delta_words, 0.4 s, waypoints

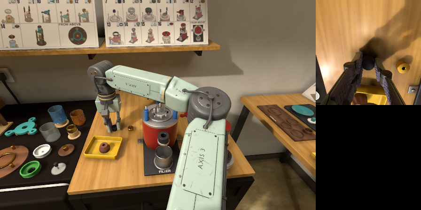R -189 454 487, 0 100 0, 100 0 9, 23. Base. Head -1 35. Camera 476, 0 57 82, 100 0 0

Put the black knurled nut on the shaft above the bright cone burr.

R right 25 up 146 near 7 ccw 5 close 9 E500500
